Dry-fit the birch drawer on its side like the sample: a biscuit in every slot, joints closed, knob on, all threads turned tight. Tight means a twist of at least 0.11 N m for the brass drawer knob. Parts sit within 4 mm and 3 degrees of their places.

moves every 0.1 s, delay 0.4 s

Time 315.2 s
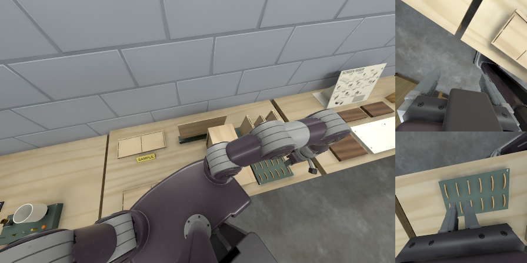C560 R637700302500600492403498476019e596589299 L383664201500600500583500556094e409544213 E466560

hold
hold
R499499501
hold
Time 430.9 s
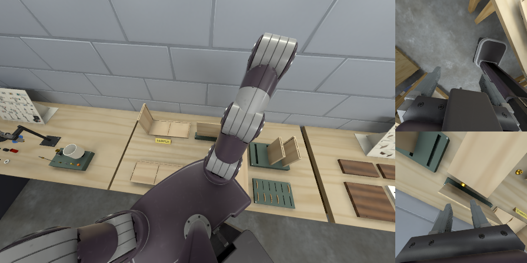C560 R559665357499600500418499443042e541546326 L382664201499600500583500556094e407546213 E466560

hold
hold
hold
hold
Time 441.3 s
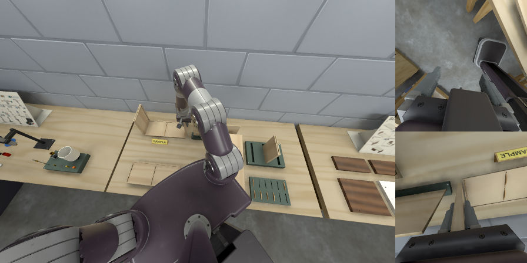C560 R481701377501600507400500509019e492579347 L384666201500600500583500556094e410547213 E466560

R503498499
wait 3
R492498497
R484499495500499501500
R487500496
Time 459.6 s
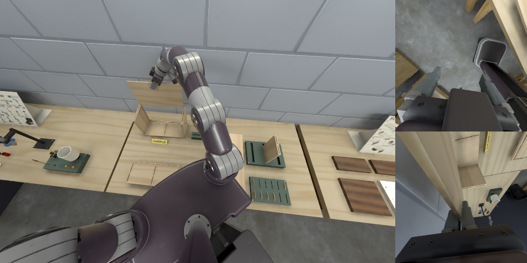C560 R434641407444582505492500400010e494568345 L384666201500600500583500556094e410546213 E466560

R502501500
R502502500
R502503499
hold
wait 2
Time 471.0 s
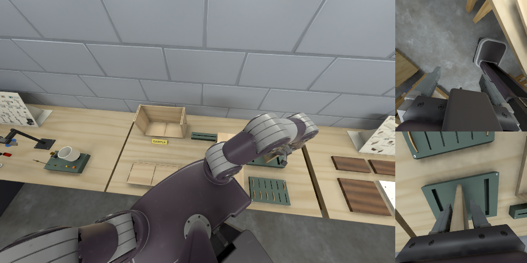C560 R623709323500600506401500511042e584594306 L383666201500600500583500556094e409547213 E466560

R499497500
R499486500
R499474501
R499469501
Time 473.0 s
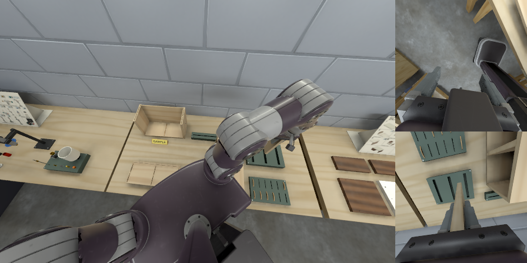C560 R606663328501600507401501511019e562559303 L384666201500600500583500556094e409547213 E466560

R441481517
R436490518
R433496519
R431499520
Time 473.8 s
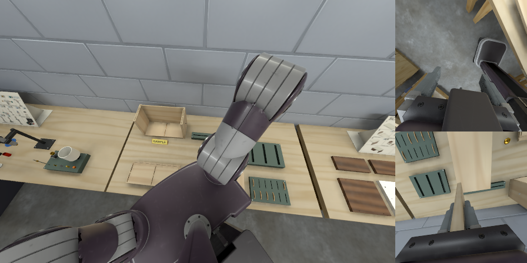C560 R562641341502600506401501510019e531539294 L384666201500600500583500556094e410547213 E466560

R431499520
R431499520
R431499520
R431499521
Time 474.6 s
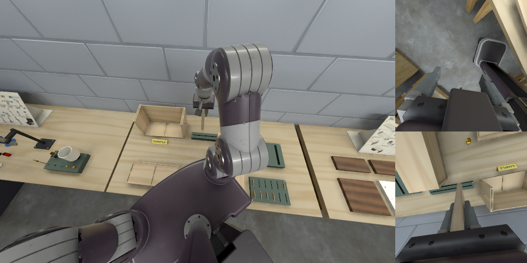C560 R506641357502600507400501510019e519538301 L384666201500600500583500556094e410547213 E466560

R444522517
R451533515501500501500
R456542513
R461551512
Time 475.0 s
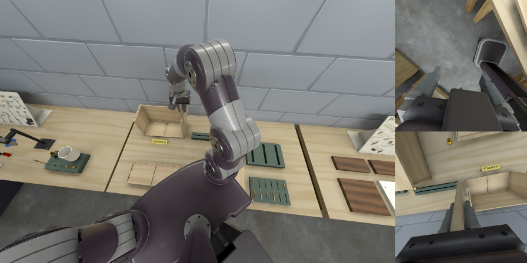C560 R478643366501600506400501509019e507543312 L384667201500600500583500556094e410547213 E466560

R465557511
R467561510
R468561510
R471560509501499501500
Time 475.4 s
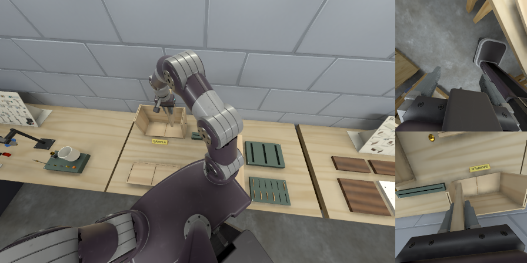C560 R458658372501600506400501509019e493555323 L384667201500600500583500556094e410547213 E466560

R476557507
R486546504
R495533502
R500516501
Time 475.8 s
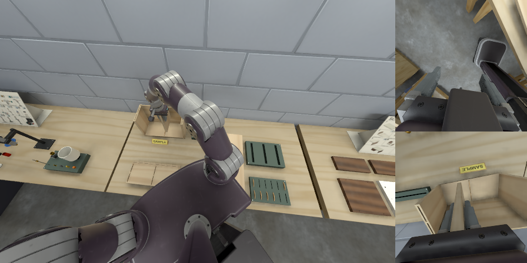C560 R444684376501600506400501509019e479575333 L384667201500600500583500556094e410547213 E466560

R502505500
hold
hold
hold
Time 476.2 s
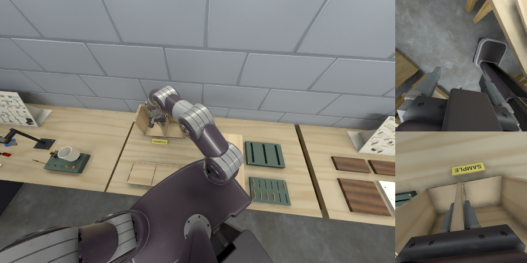C560 R439702377501600506400500508019e473595337 L384667200500600500583500556094e411547213 E466560

hold
R502498499
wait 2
R502498500
hold
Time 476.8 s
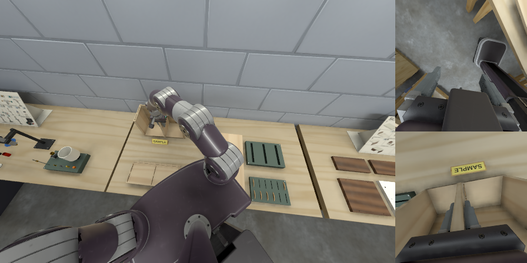C560 R439702377501600506400500508019e473595337 L384667201500600500583500556094e410547213 E466560

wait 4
R494499504
R488499508
R490500506501500501500
R497501503
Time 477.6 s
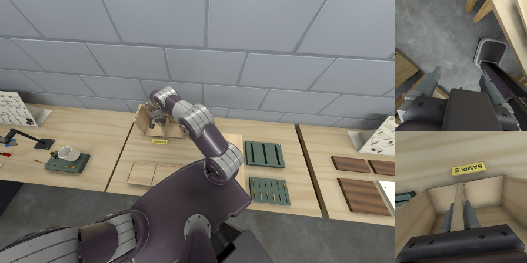C560 R439702377501600506400500508019e473595337 L384667201500600500583500556094e410547213 E466560

R501500500
hold
hold
hold
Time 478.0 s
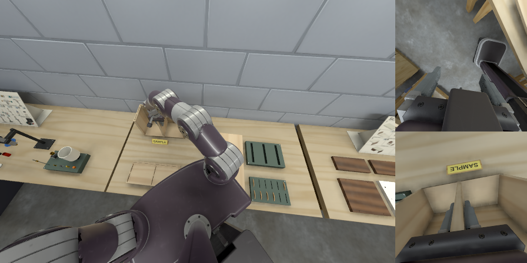C560 R436703379500600507400500508019e472598337 L384667201500600500583500556094e411547213 E466560

R501500500
R502501501
R502503500
R501503500
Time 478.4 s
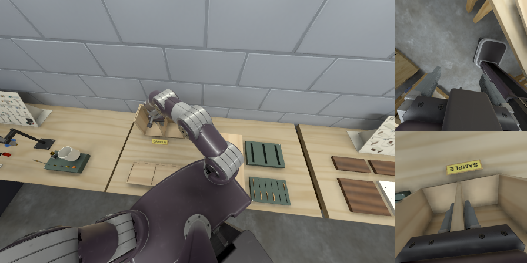C560 R436703379500600507400499508019e471598337 L384667201500600500583500556094e410547213 E466560

R501503500
R501502500
hold
hold
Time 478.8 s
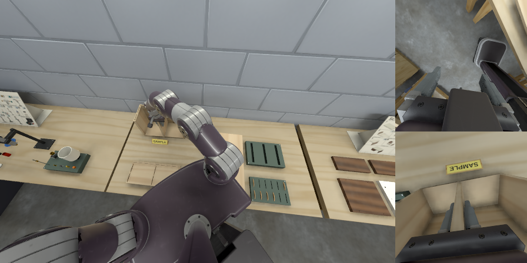C560 R436704380500600507400499508019e472599338 L384667201500600500583500556094e410547213 E466560

hold
R501500500
R501503499
R502505499
R502508499
R502509500499500500500
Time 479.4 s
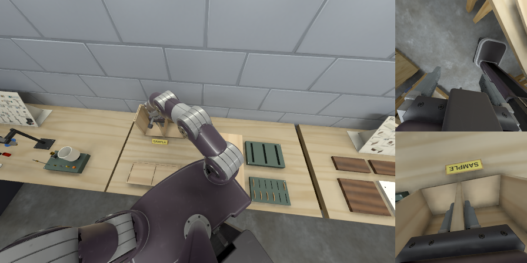C560 R436706380500600507400499508019e471601338 L384667201500600500583500556094e410547213 E466560

R502511500
R502512499498500501500
R502512499
R502513499497500501500
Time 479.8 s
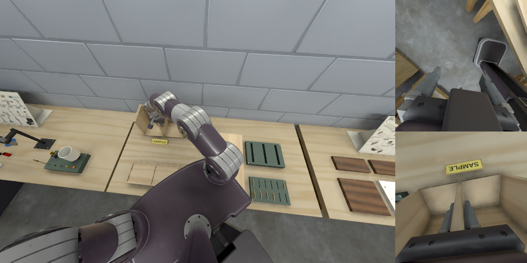C560 R435707380500600508400499508019e471602338 L384667201500600500583500556094e410547213 E466560

R502514499
R502515498
hold
hold
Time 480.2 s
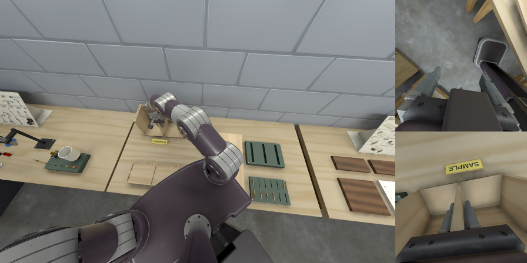C560 R435707381500600508400499508019e470603339 L384667201500600500583500556094e410547214 E466560

R502508498
R502503498498500501523
R502502498
R502501498
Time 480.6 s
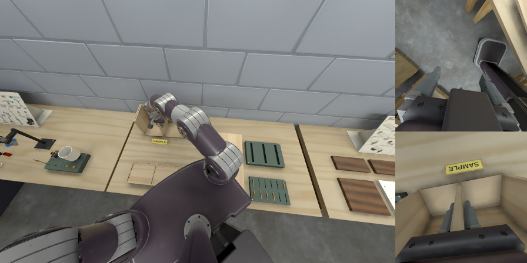C560 R435708381500600507400500508019e470604340 L384667201500600500583500556094e409547214 E466560

R502501499
R502498499
R502485500
R502467500
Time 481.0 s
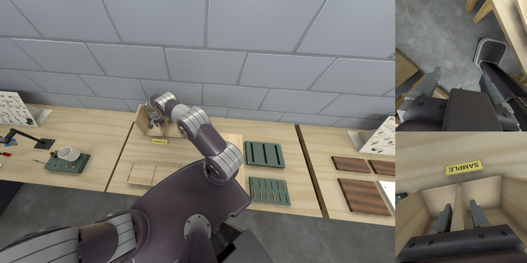C560 R435707380500600506400499508042e471603338 L384666201500600500583500556094e410547213 E466560

R502449499
R503440498500500500477
R508447498499499499500
R516460497499498499500
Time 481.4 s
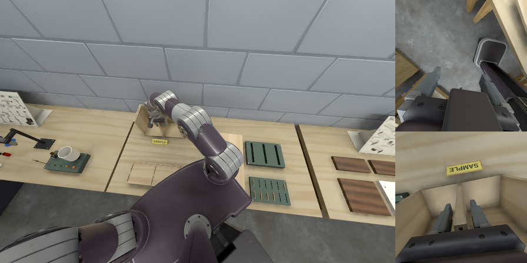C560 R436704380499600505400499508042e471601338 L384666201500600500583500556094e410547213 E466560

R532476495499495499500
R548486492499493499500
R563490489499491499500
R571490487499489499500
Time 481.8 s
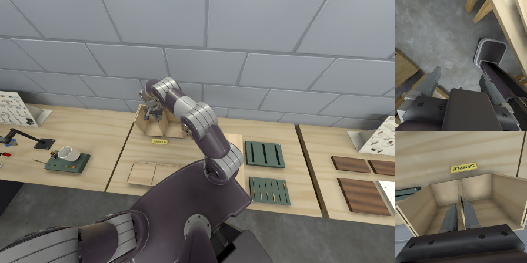C560 R437682379500600505400499507019e475584336 L384667201500600500583500556094e410547213 E466560

R575491486499488499500
R575492486499489499500
R574492486498489498500
R574491486498489498500
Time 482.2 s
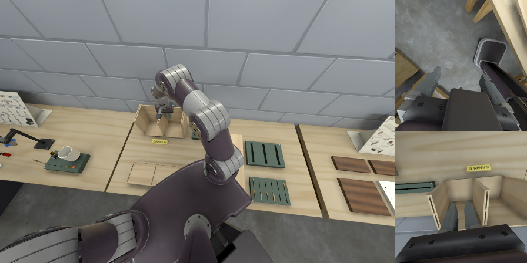C560 R458676376499600505400499496019e485570333 L384667201500600500583500556094e410547213 E466560

R574491486499488498500
R575491486499488499500
R575492486499489498500
R574492487499489498500
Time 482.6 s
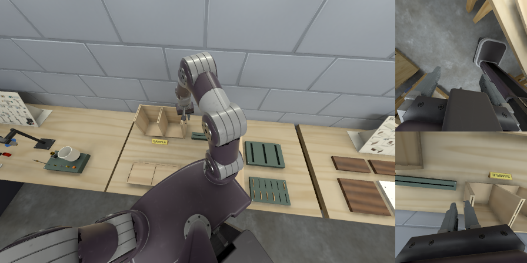C560 R487672370499600503402500480019e502559331 L384666201500600500583500556094e410547213 E466560

R574491487499489498500
R574491487498489498500
R572491487498489498500
R568491488499489498500
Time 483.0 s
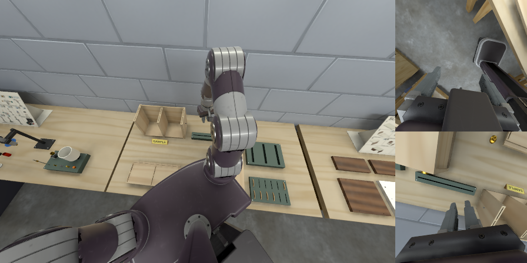C560 R517668365499600502407500464019e518552326 L384666201500600500583500556094e410547213 E466560

R554493490499491498500
R538496493499494499500
R520498497
R507499499
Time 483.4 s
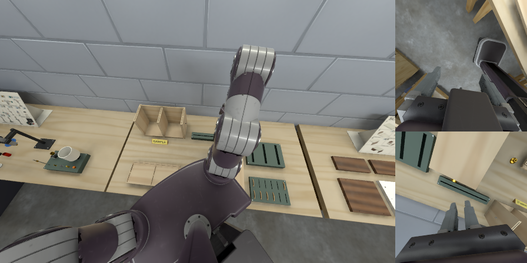C560 R547665360499600501414499450019e533550322 L384666201500600500583500556094e410547213 E466560

hold
hold
hold
hold
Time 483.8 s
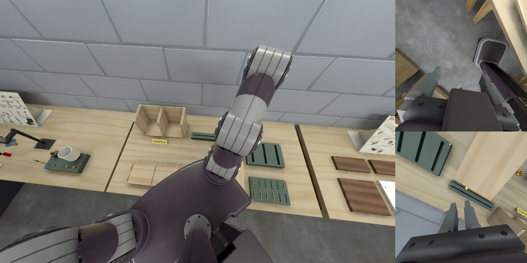C560 R560663357499600500417499444019e541549320 L383666201500600500583500556094e409547213 E466560

R500500500
hold
hold
B502504500
B506514500
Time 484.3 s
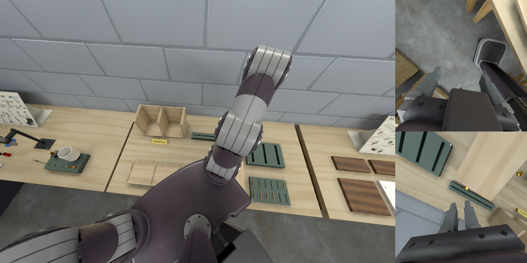C560 R560663357500600500417500444019e541549320 L384666201500600500583500556094e410547213 E466560

B512529500
R494498499500500499500 B517542500
B521550500
B521552500
B520548500
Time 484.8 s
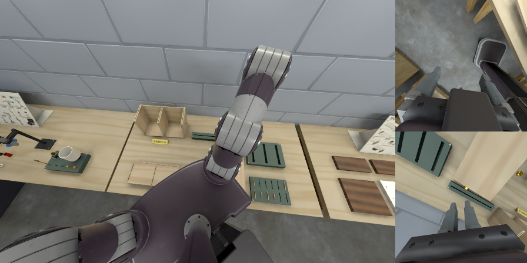C560 R559664357499600500417499444019e539549320 L383666201500600500583500556094e407547213 E466560

B516538500
B510524500
hold
hold
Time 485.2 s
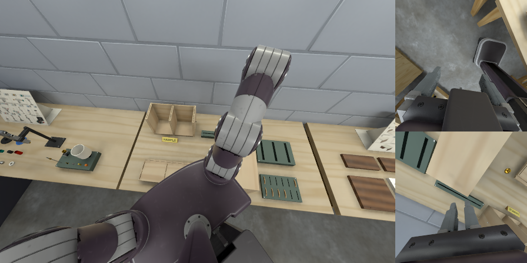C560 R560663357500600500418500443019e542549320 L384667201500600500583499556094e410547213 E466560

hold
hold
hold
hold
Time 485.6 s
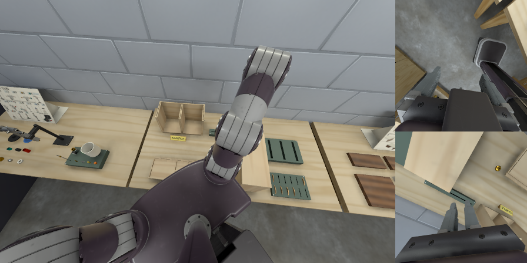C560 R562663357500600500417500444019e544550321 L385667201501600500583499556094e412546214 E466560

hold
R501500500
hold
hold
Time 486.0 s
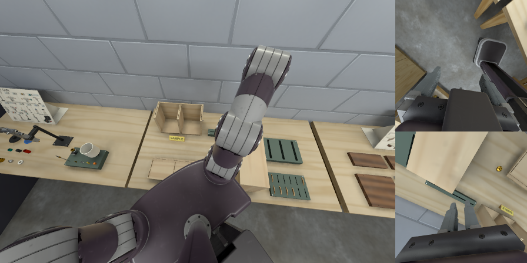C560 R560663357500600500417500444019e540549320 L383666201500600500583500556094e409547213 E466560

R515500493499503500500
R531499486497506500500
R549499478496508500500
R561500474495510500500
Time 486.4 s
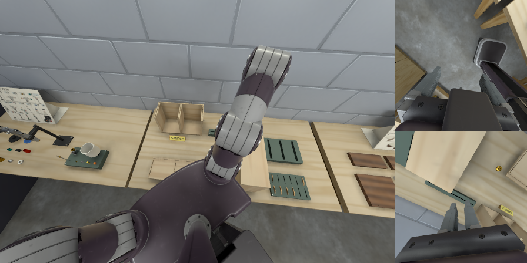C560 R560663357500600500417500444019e541549320 L384666201500600500583500556094e410547213 E466560

R566502470494512500500
R565504469493512499500
R559511466493512498500
R552519463493512497500
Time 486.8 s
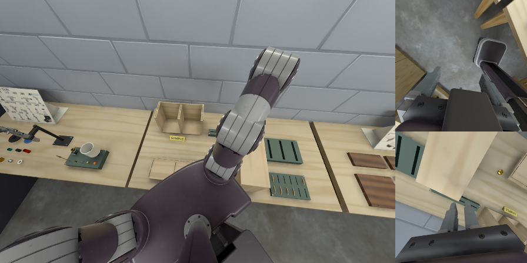C560 R572663352499600496414498449019e548550319 L384667201500600500583500556094e410547213 E466560

R543529460493512497500
R536537458493512497500
R530545456493512497500
R526550454493512497500
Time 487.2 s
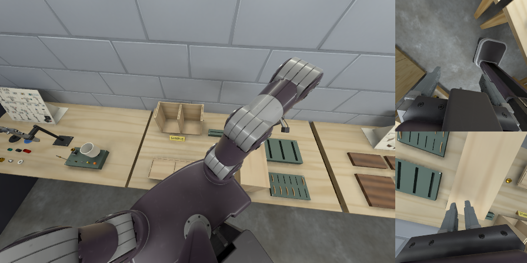C560 R597666339497599488407493465019e562556317 L383666201500600500583500556094e409547213 E466560

R523552454493512497500
R523553454494511496500
R523553453494511496500
R521553454493511496500
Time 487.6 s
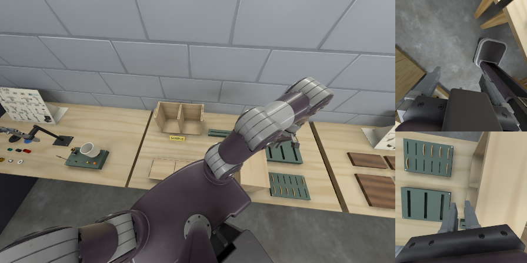C560 R613681322497598480402493482019e577569314 L383666201500600500583500556094e409547213 E466560

R518552462494509496500
R513550473496507496500
R507542486
R503533495499501498500
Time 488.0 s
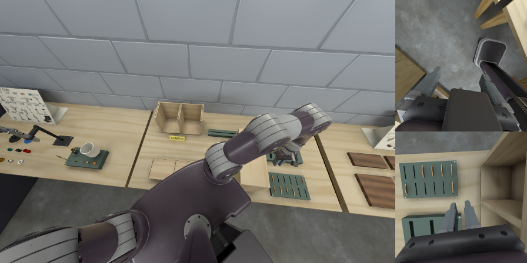C560 R622703302495596472400495499019e589588307 L383666201500600500583500556094e409547213 E466560

R500518500
hold
R499500501
hold
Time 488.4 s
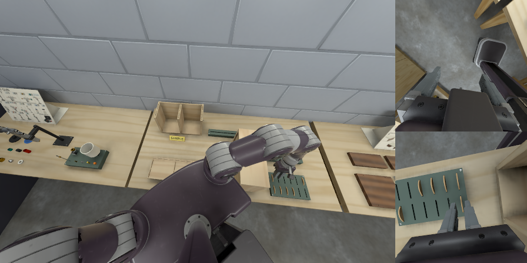C560 R627723290495594467401498510019e594609302 L383666201500600500583500556094e409547213 E466560

hold
hold
hold
hold
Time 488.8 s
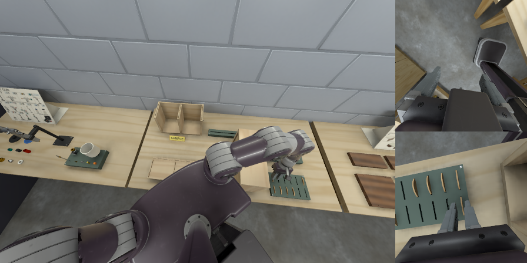C560 R628728290496594466401499510019e594614302 L383666201500600500583500556094e409547213 E466560

R499499501
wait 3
R499505500
R498511501499501500500
R498512501
R499509501
R500504500
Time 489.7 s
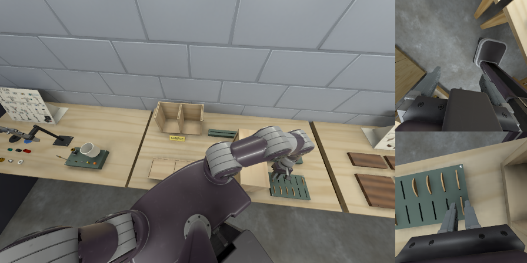C560 R628728290496594466401499510019e594614302 L383666201500600500583500556094e409547213 E466560

R499501500
hold
R499499500500500500493
hold
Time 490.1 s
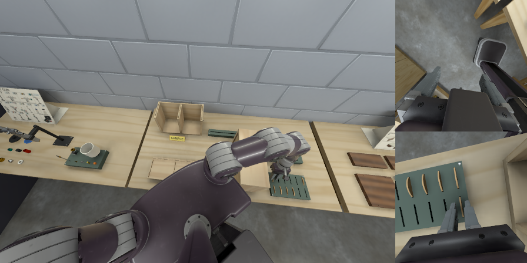C560 R627733290495594466401499511019e594619302 L383666201500600500583500556094e409547213 E466560

R499500501
R499500501
hold
R499499500500500499488
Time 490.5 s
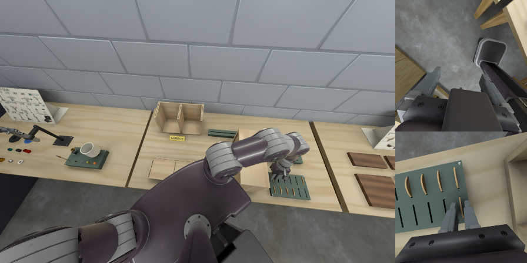C560 R627733290495594466401499511012e594619302 L383666201500600500583500556094e409547213 E466560

hold
R499499500500500500500
hold
hold
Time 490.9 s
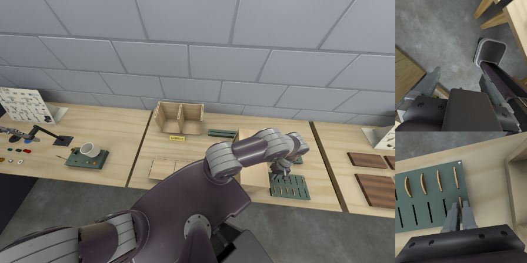C560 R627733291495594466401499511012e594620302 L383666201500600500583500556094e409547213 E466560

hold
R499493501
R499486501
R498475502500499500500
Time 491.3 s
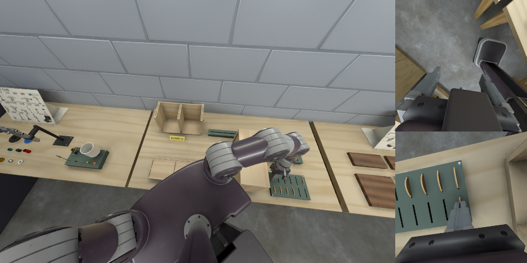C560 R627733290496594466401499511002e594619302 L383666201500600500583500556094e409547213 E466560

R495465505501497501500
R490452515503490504500
R483443524504483506500
R478438531505479507500
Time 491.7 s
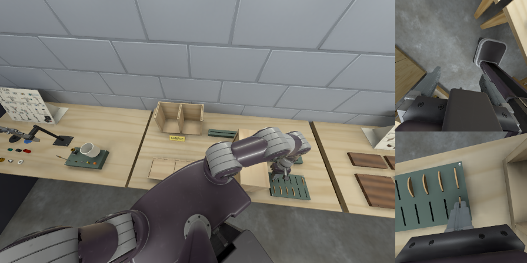C560 R627731291496594466401500511002e594617302 L383666201500600500583500556094e409547213 E466560

R476437534506477508500
R475437535506476508500
R475438536506475508500
R474442536506475507500
